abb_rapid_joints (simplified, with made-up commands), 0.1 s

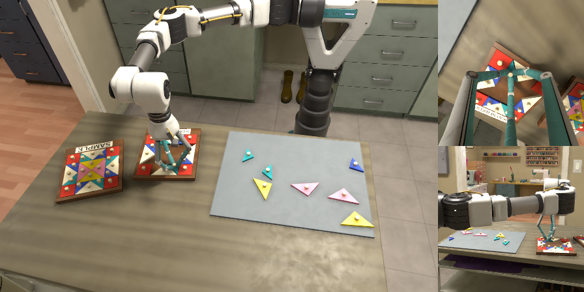R joints 100 62 -93 70 -89 92 -96, 604 -451 32, 0 0 -100, 24 -97 0, 7, tips 0 -11 198, 9 5 198, -8 4 198. Torso joints 288. Base. Camera 1143 -126 758, -65 -21 -73, -23 97 -7
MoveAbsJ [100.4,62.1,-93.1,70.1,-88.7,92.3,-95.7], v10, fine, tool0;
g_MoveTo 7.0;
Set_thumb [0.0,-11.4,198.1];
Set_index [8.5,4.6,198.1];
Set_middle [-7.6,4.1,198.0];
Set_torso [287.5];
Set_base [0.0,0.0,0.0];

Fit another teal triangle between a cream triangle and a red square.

MoveAbsJ [100.2,61.9,-93.2,69.9,-88.7,92.0,-95.7], v30, fine, tool0;
g_MoveTo 0.0;
Set_thumb [0.0,-5.8,196.3];
Set_index [1.4,-0.1,195.1];
Set_middle [-0.6,-0.7,195.0];
